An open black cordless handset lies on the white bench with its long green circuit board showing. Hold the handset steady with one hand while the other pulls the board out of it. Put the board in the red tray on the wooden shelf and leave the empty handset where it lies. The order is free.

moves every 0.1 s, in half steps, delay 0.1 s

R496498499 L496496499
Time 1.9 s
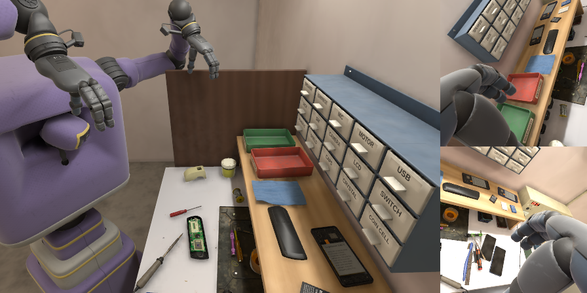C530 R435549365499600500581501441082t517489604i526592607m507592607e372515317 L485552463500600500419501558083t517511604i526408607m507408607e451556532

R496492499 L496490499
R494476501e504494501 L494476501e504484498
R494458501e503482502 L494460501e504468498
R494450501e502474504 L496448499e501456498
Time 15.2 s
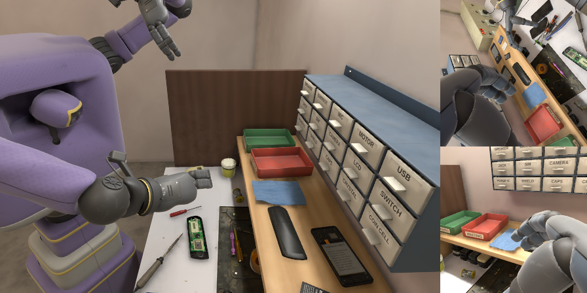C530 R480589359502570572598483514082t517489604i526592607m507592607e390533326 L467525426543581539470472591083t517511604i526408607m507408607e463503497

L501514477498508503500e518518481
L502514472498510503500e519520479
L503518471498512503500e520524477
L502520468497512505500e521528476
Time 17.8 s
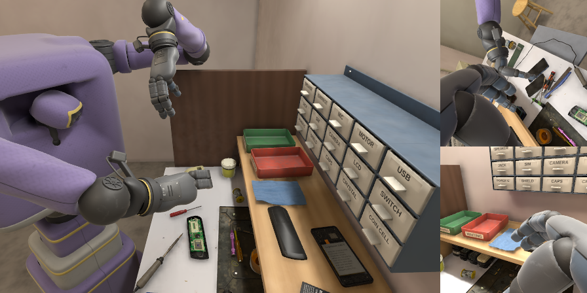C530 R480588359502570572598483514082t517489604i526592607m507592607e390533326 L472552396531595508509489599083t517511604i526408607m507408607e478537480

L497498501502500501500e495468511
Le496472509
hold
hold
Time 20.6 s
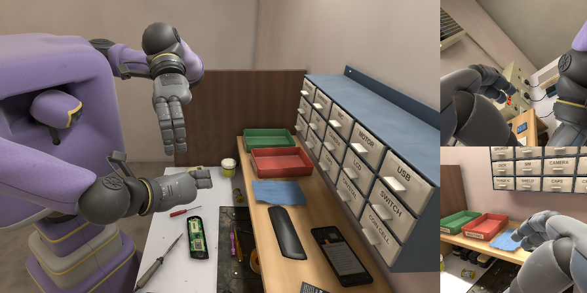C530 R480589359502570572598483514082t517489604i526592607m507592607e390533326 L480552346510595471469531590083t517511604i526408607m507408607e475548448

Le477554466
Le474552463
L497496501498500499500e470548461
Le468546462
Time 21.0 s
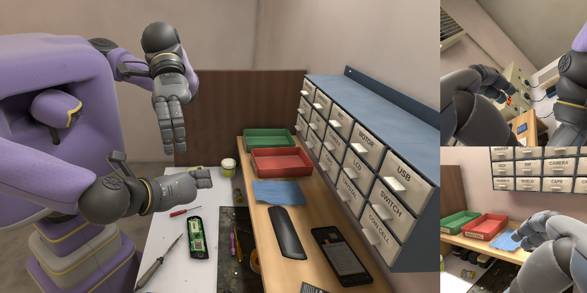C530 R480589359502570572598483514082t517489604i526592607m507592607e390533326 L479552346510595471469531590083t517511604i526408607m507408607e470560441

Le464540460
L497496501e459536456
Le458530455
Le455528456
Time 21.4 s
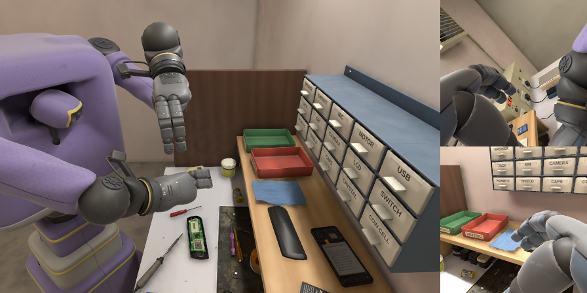C530 R480588359502570572598483514082t517489604i526592607m507592607e390533326 L480552346510595470469531590083t517511604i526408607m507408607e462569432

L499496502e453522455
Le452516456
L497496501499500497500e450512455
Le457508464
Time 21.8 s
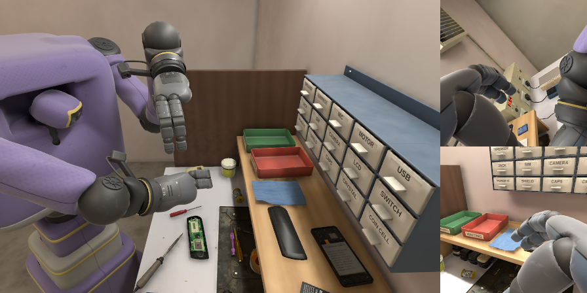C530 R480589359502570572598483514082t517489604i526592607m507592607e390533326 L480552346510595471469531590083t517511604i526408607m507408607e452574422

hold
L499496502500500500500
hold
hold
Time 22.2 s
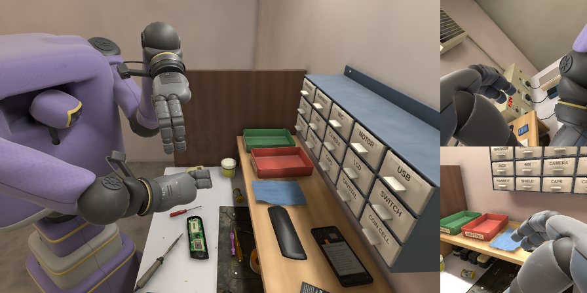C530 R480589359502570572598483514082t517489604i526592607m507592607e390533326 L479552346510595471469531590083t517511604i526408607m507408607e446575418

hold
R496502502 L496502502
R497512501e504520501 L499514502e506514502
R499528502e507532497 L500528500e515530503
R499542502e507542493 L500542500e519542503
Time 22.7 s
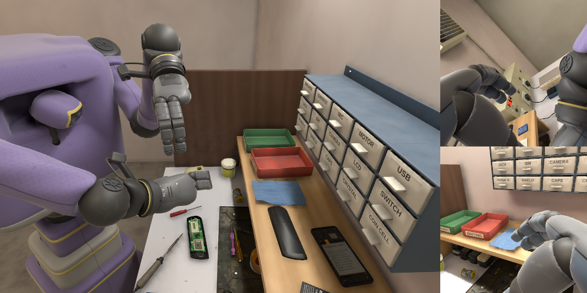C530 R480590359502570572598483514082t517489604i526592607m507592607e390535325 L479553346510595470469531590083t517511604i526408607m507408607e447577418

R500550500e508548491 L499550502e516550505
R497546501500500500500e508546491 L499548502500500500500e514548504
R496538502e507540490 L497538501e514542500
R497534501e507538490 L496534502e516540498
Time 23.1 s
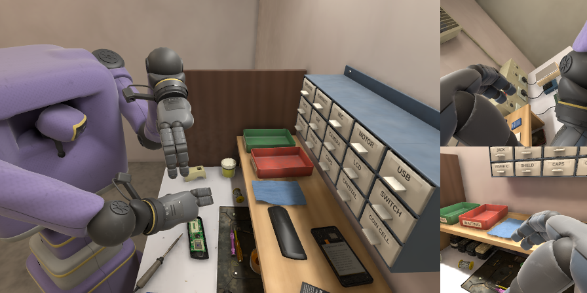C530 R480601359502570572598483514082t517489604i526592607m507592607e391544323 L480565346510595471469531590083t517511604i526408607m507408607e450588419

R497536501e507540490 L498538503e514542500
R497536501e507538490 L499538502e513542499
R496534502e507536490 L497534501e514540497
R496534502e508536488 L496534502e516540498
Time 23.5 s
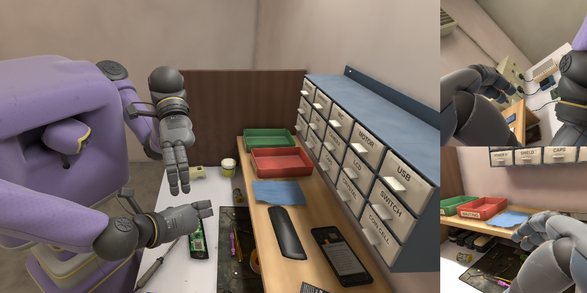C530 R480610359502570572598483514082t517489604i526592607m507592607e392551320 L480573346510595471469531590083t517511604i526408607m507408607e453598419

R497534501e508538488 L498534503e517540499
R497530501e506534487 L498530503e518538498
R498518503e505524489 L496518502e521528494
R497502505 L495502504e516512498
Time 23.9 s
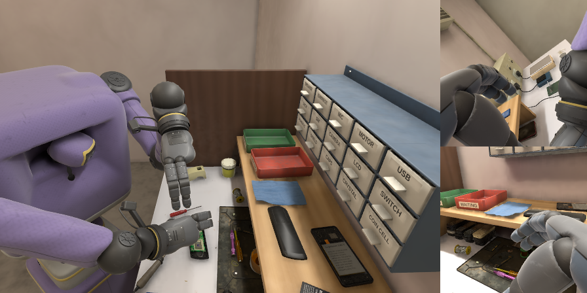C530 R480618359502570572598483513082t517489604i526592607m507592607e393558317 L480581346510595471469531590083t517511604i526408607m507408607e456607419

R496494502
hold
hold
hold
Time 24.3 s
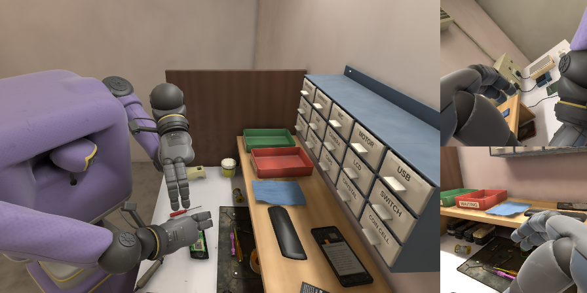C530 R480618359502570572598483514082t517489604i526592607m507592607e392558316 L479581346510595470469531590083t517511604i526408607m507408607e458608419

R499510504t500505501i500494500m500494500 L499506512t500495501i500506500m500506500e507506512
R501520510t500504501i500497500m500499500 L498510525502502501500t500489501i500512500m500512500e516512527
R503532514502498501500t500518504i500486501m500492501 L500520548503502499500t500489501i500512500m500512500e527518549
R503538517503498502500t500507501i500495500m500495500 L502530566504502501500t500487500i500512500m500512500e538524573
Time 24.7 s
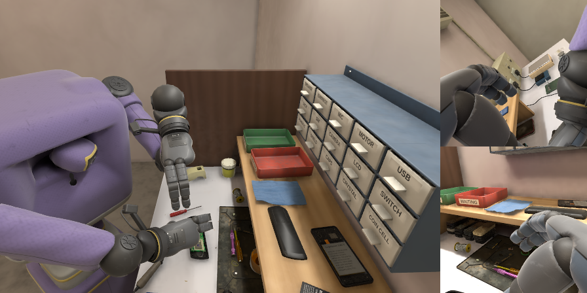C530 R480621360502570572598483514080t517493605i526588607m507588607e393560316 L479583349510595471470531590077t517506605i526414607m507414607e460609422

R504544519503500502500t500503500 L501536578505504503500t500488500i500512500m500512500e545522592
R504542519503500502500i500498499m500498499 L502540580505506503500t500488500i500512500m500512500e541518604
R505542518503498502500t500501500i500496500 L501548578506506502500t500487500i500512500m500512500e522526594
R503544517503498502500t501519500i500485499m500492500 L501554570508506503500t500496500i500502500m500501500e500536577
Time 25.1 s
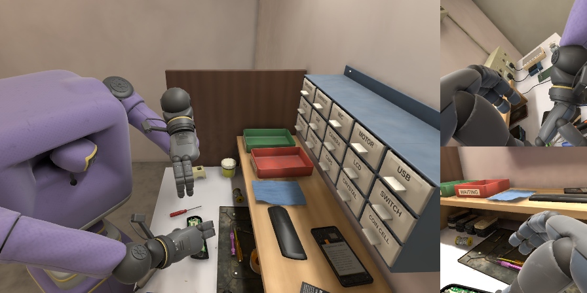C530 R482630364500568574598484514067t517500606i526583607m507583607e396568319 L480591364508596474472528592047t517491606i526429607m507429607e469614441

R503544517503500502500t500505500i500495500m500497500 L502562559509508504500t501484498i500510498m500505499
R503540517503500502500t500517499i500487499m500494500 L501568549511508502500t500498500i500505500m500505500
R503542517503498502500t499489499i500505500m500505500e510554525 L500574536511510502500t500498500i500505500m500505500
R502540516503500502500i500506500m500506500e507558522 L501576524511510502500t500490498i500509498m500505499
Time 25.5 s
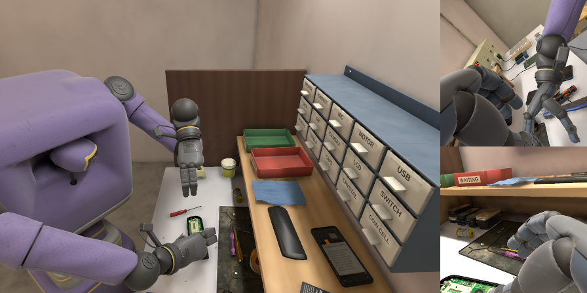C530 R483640367498566575598486515049t517510607i526575606m507575606e399578323 L481605378505598480476521595026t517479605i526437606m507437606e467622457

R501534513503500502500t500487499e505548522 L501580513511510502500t500501500i500501500m500501500
R501522510e505536522 L499580504511510502500i500499500m500499500
R498510506e503522514 L499578502511510502500
R496500502500500500500e502510508 L500570500509510501500
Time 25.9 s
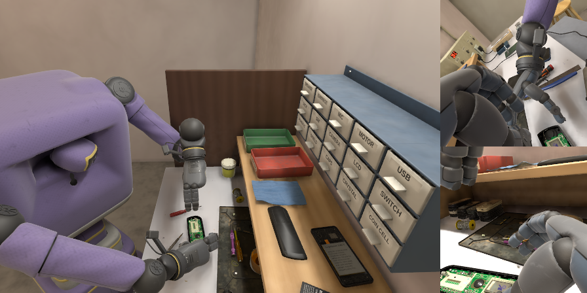C530 R484648370497564577598487515065t517500606i526581606m507581606e400587327 L481623382502599487484513598022t517478605i526440606m507440606e462629465

Re501506506 L500552500507506500500
L497534505504504501500
L494514508503502499500
L497504512
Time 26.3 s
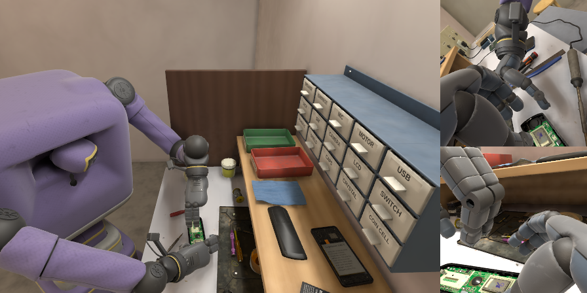C530 R484649370496564577598487515065t517500606i526581606m507581606e400588327 L482635381501600493490508599026t517481605i526439606m507439606e460631467

hold
hold
hold
hold
hold
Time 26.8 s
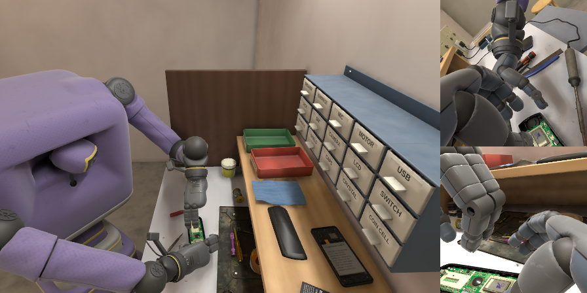C530 R484649370496564577598487515065t517500606i526581606m507581606e400587327 L481636381501600493490507599026t517481605i526439606m507439606e459631467

R494494508
hold
R496494507
L498496506500500500500
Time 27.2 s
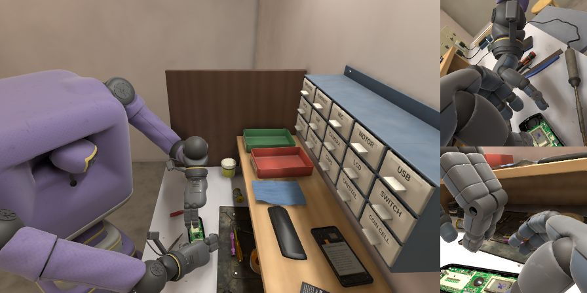C530 R484649370496564577598487515065t517500606i526581606m507581606e400587327 L481636381501600493490507599026t517481605i526439606m507439606e459631468

hold
hold
R495498504
L500500507
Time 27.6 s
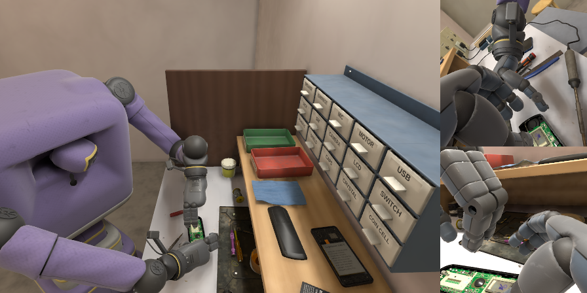C530 R484648371496564577598487515065t517500606i526581606m507581606e400587327 L481635381501600493490507599026t517481605i526439606m507439606e459631467

L498496503500500500500
Le495504489
L501498503e489510483
R497498501 Le488512482
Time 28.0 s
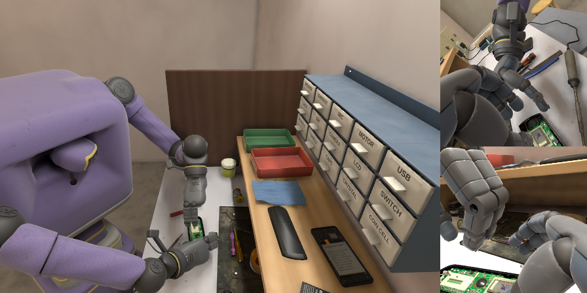C530 R484648371497564577598487515065t517500606i526581606m507581606e400587327 L481635382501600493490508599027t517481605i526439606m507439606e459631466

R498498496
hold
R497496501
hold
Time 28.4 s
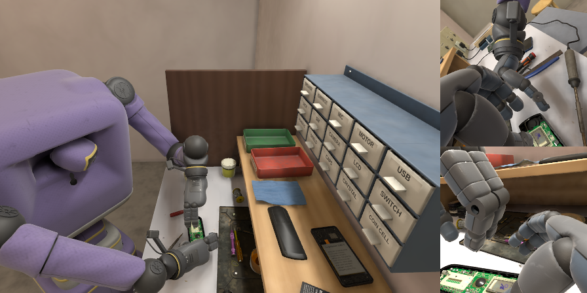C530 R484648371497564577598487515065t517500606i526581606m507581606e400588327 L481635381501600493490507599027t517481605i526439606m507439606e457633464

hold
L498498499e490508486
L498496499e475518469
Le466522461
Le464520457
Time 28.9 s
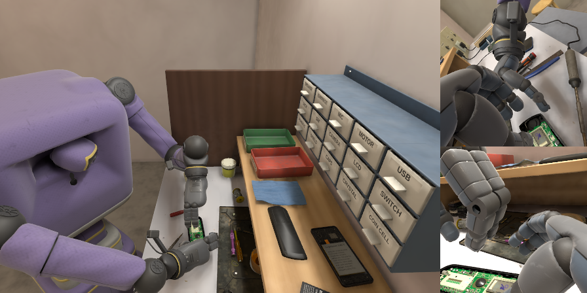C530 R484648371496564577598487515065t517500606i526581606m507581606e400588328 L481635381501600493490507599027t517481605i526439606m507439606e455635461

Le464518457
Le469512460
hold
hold
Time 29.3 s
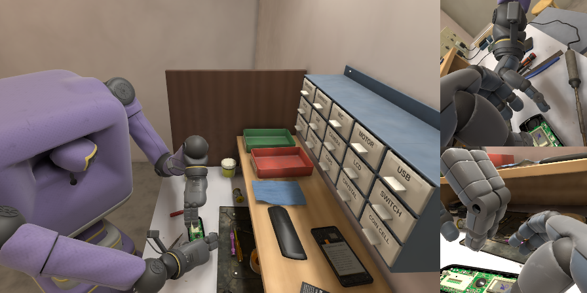C530 R484648371496564577598487515065t517500606i526581606m507581606e400588328 L481635381501600493490507599027t517481605i526439606m507439606e447639452

hold
R498506503502500501500
R497518508504500501500
R496528509504498501500e500546526
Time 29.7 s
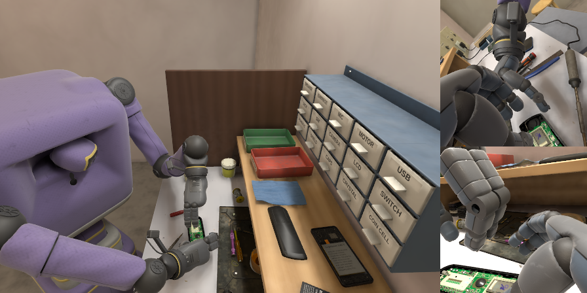C530 R484649371496564577598488515065t517500606i526581606m507581606e400589328 L481635381501600493490507599027t517481605i526439606m507439606e447639452

R497532508504498501500e498554532
R497528505e500546533
R496518502
R497506501
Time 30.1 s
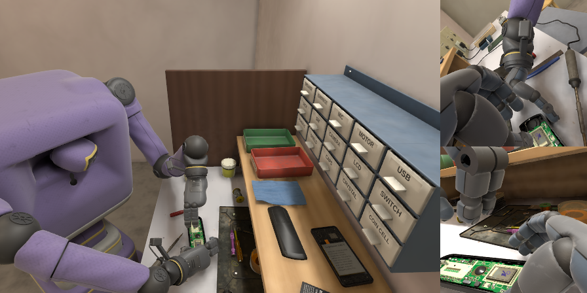C530 R484656373495561579598488516065t517500606i526581606m507581606e400598334 L481635381501600493490507599027t517481605i526439606m507439606e447639452

hold
Rt498500500
hold
Rt497506500i500494500m500494500
Rt498503500i500498500m500499500
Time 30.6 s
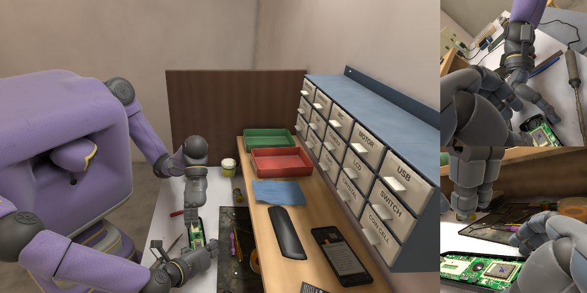C530 R484657373495561579598488516066t519499606i526581606m507581606e400599335 L481635381501600493490507599027t517481605i526439606m507439606e447639452

Rt498515501i500490500m500495500
Rt499528498i500482498m500490500
Rt500537494i500475495m500486499
Rt500531492i500477494m500488498
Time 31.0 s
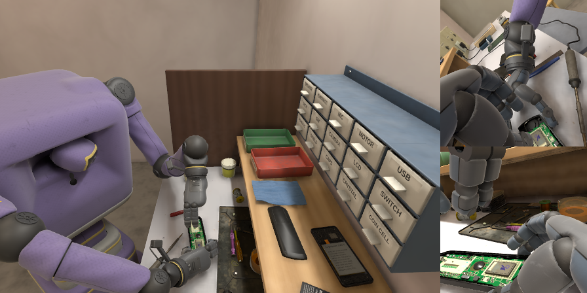C530 R484657373495561579598488516047t519510607i526573607m507573607e400599335 L481635381501600493490507599027t517481605i526439606m507439606e447639452

Rt500532490i500475493m500485497
Rt499532490i500474493m500485497
Rt498529492i500477494m500487498
Rt497524495i500481496m500489499
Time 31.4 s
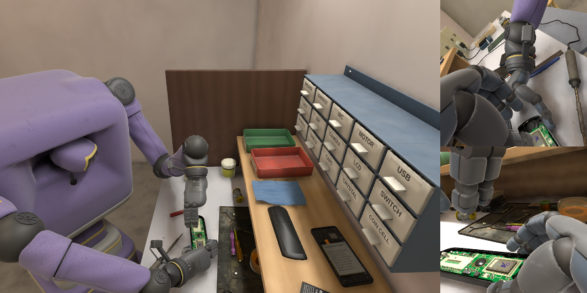C530 R484657373495561579598487516044t521512606i526572606m507572606e400600335 L481635381501600493490507599027t517481605i526439606m507439606e447639452

Rt496516497i500486497m500492499
Rt495511498i500490498m500495499
Rt495508499i500493499m500496500
R496496499t496506500i500495500m500497500
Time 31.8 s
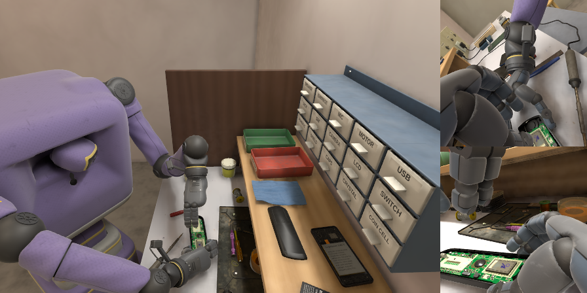C530 R484657373495561579598487516045t520510606i526572606m507572606e400600335 L481635381501600493490507599027t517481605i526439606m507439606e447639452

R495496497m500498500
Rt497512499i500492499m500496500
Rt498519497i500486497m500493499
Rt499529494i500480495m500489498
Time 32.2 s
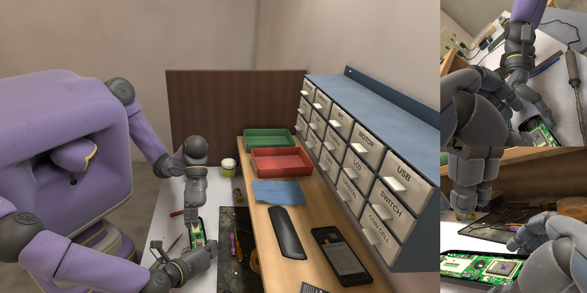C530 R484657373495561579598488516047t519509606i526572607m507572607e400599335 L481635381501600493490507599027t517481605i526439606m507439606e447639452

hold
Rt499525495i500482496 L500502500t500503500i500497500m500497500
R494498501t498522496i500484497m500491499 L502512497503502499500
R494500501t498518497i500486498m500493499 L506526492510504499500e519490508
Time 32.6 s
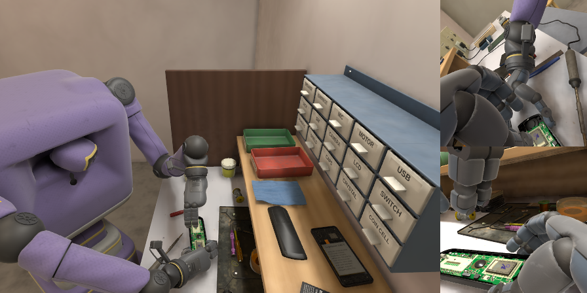C530 R484657372495561579598487516045t519510606i526571606m507571606e400599335 L481635381501600493490507599028t517482605i526438606m507438606e447639452

Rt497515498i500489498m500494499 L513542484514506500500e535480516
R496502502t497513498i500490498 L518552483516506501500e534478513
Rt497512499i500491499m500495500 L515552484513504502500e522486500
R494502501 L510544485507504500500
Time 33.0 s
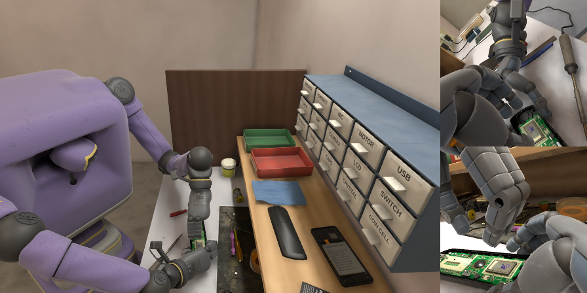C530 R484657372495561579598487516046t520509606i526571606m507571606e400600336 L484645378500600503494497600032t517484605i526436606m507436606e452636454

Rt497514499i500490499 L506534487503502499500
Rt497517497i500488498m500494499 L503522492
Rt497520497i500487497m500493499 L499510497
Rt497520497i500486497
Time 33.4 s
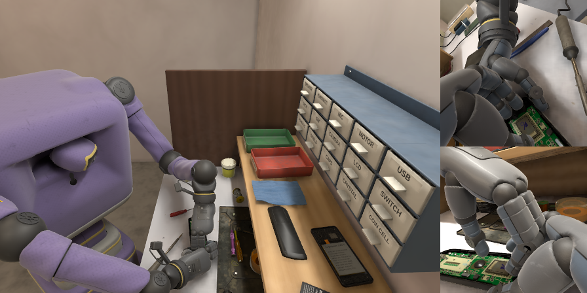C530 R484657372495561579598487516046t520509606i526571607m507571607e400600336 L486653376500600506496494600032t517484605i526436606m507436606e452635454

Rt497518497i500487497
Rt497517498i500488498
Rt497516498i500489498m500494499
Le487504480
Rt496515498 L498496499e475508469
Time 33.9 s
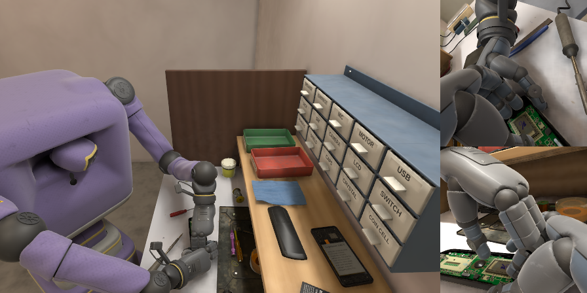C530 R485657372496561579598487516045t520510606i526571606m507571606e400600336 L486653376500600506496494600032t517484605i526436606m507436606e452636454

Lm500499500e480506472
L498498499m500499501
hold
hold
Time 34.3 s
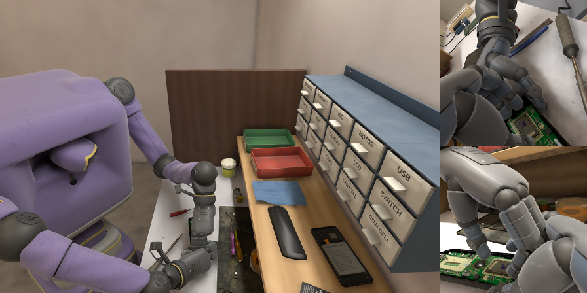C530 R485657372496561579598487515045t520510606i526571606m507571606e400600336 L486653376500600506496494600032t517484605i526436606m507436606e448637450

L498500496503502499500
L497506493503504499500e510494499
L496508495m500498500e513494506
L497510498e512496508
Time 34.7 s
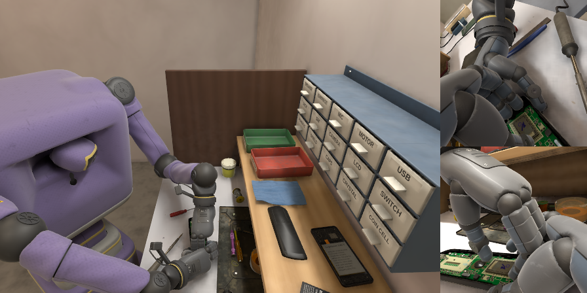C530 R485657372496561579598487515045t520510606i526571606m507571606e400600336 L486654375500600507498493600032t517484605i526436607m507436607e449637450

L498506499e507496504
hold
hold
Lm500497501
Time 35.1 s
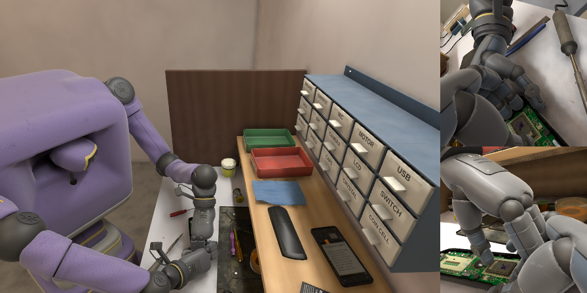C530 R484657372496561579598487515045t520510606i526571606m507571606e400600336 L486655375500600507498493600032t517484605i526437606m507437606e450636451

Lt500502500i500496500m500495501
Lm500494501
L497502501i500495500m500494501e511494505
Li500495501m500494501
Li500495501m500493501
Li500495501
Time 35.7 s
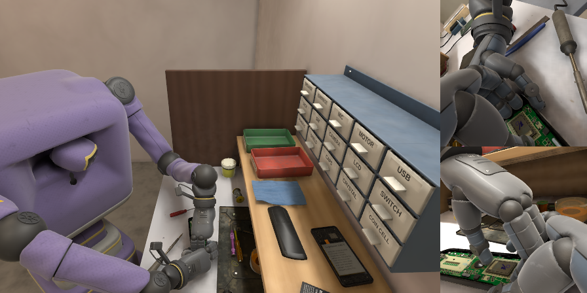C530 R484657372496561579598487515046t520510606i526571606m507571606e400600336 L486655375500600507498493600034t517484605i526435606m507435606e451636452

Lt500502501i500494501
Lm500493501
Lt500503501i500494501
Lt500496500i500502501m500501501
Lt500495500i500504501m500504501
Li500505500m500504500
Lt500500499i500505500m500505500
Li500506500m500506500
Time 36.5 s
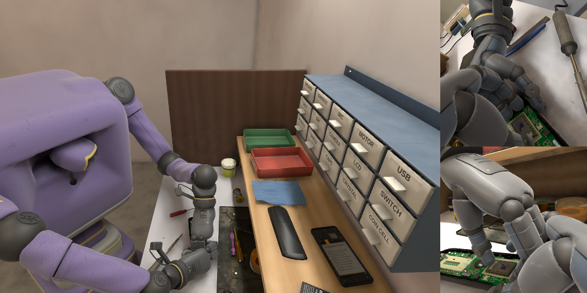C530 R484657372496561579598487515046t520510606i526571606m507571606e400600336 L486655375500600507498493600029t517483606i526438607m507438607e451636452

Li500505500m500505500
Li500506500m500506500
Li500506500m500506500
Li500506500m500501500
Li500507499
